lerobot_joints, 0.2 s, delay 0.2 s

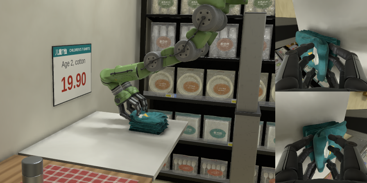R joints -12 30 28 20 139 142 -40, 462 -57 89, -57 12 -81, -82 0 58, 37, tips 19 -27 147, 18 27 147, -18 27 147, -18 -27 147. L joints -13 31 26 19 140 141 -39, 461 51 88, -58 -12 -81, 81 0 -58, 38, tips 18 27 147, 18 -26 147, -18 -26 147, -18 27 147. Torso joints 838. Base. Camera -70 1642 544, 30 -93 -19, -95 -31 3
{"right_j1.pos": -12.0, "right_j2.pos": 29.5, "right_j3.pos": 27.9, "right_j4.pos": 19.7, "right_j5.pos": 139.2, "right_j6.pos": 141.8, "right_j7.pos": -40.1, "right_grip.pos": 30, "right_thumb_x.pos": 18.5, "right_thumb_y.pos": -26.8, "right_thumb_z.pos": 146.7, "right_index_x.pos": 18.4, "right_index_y.pos": 26.7, "right_index_z.pos": 146.6, "right_middle_x.pos": -18.4, "right_middle_y.pos": 26.8, "right_middle_z.pos": 146.8, "right_ring_x.pos": -18.4, "right_ring_y.pos": -26.7, "right_ring_z.pos": 146.8, "left_j1.pos": -12.6, "left_j2.pos": 31.1, "left_j3.pos": 26.0, "left_j4.pos": 19.4, "left_j5.pos": 139.9, "left_j6.pos": 141.3, "left_j7.pos": -39.4, "left_grip.pos": 30, "left_thumb_x.pos": 18.1, "left_thumb_y.pos": 27.1, "left_thumb_z.pos": 146.8, "left_index_x.pos": 18.4, "left_index_y.pos": -26.4, "left_index_z.pos": 146.7, "left_middle_x.pos": -18.4, "left_middle_y.pos": -26.5, "left_middle_z.pos": 146.8, "left_ring_x.pos": -18.4, "left_ring_y.pos": 26.6, "left_ring_z.pos": 146.8, "t1.pos": 837.7, "forward.pos": 0.0, "left.pos": 0.0, "turn_left.pos": 0.0}

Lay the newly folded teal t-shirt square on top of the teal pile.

{"right_j1.pos": -12.0, "right_j2.pos": 32.2, "right_j3.pos": 24.9, "right_j4.pos": 19.7, "right_j5.pos": 140.1, "right_j6.pos": 140.3, "right_j7.pos": -39.1, "right_grip.pos": 30, "right_thumb_x.pos": 18.5, "right_thumb_y.pos": -26.9, "right_thumb_z.pos": 146.7, "right_index_x.pos": 18.4, "right_index_y.pos": 26.9, "right_index_z.pos": 146.6, "right_middle_x.pos": -18.4, "right_middle_y.pos": 27.1, "right_middle_z.pos": 146.8, "right_ring_x.pos": -18.4, "right_ring_y.pos": -26.9, "right_ring_z.pos": 146.7, "left_j1.pos": -12.3, "left_j2.pos": 32.4, "left_j3.pos": 24.3, "left_j4.pos": 20.2, "left_j5.pos": 140.9, "left_j6.pos": 139.7, "left_j7.pos": -38.7, "left_grip.pos": 30, "left_thumb_x.pos": 18.1, "left_thumb_y.pos": 27.3, "left_thumb_z.pos": 146.8, "left_index_x.pos": 18.4, "left_index_y.pos": -26.7, "left_index_z.pos": 146.7, "left_middle_x.pos": -18.4, "left_middle_y.pos": -26.8, "left_middle_z.pos": 146.8, "left_ring_x.pos": -18.4, "left_ring_y.pos": 26.7, "left_ring_z.pos": 146.8, "t1.pos": 837.7, "forward.pos": 0.1, "left.pos": -0.2, "turn_left.pos": 0.0}
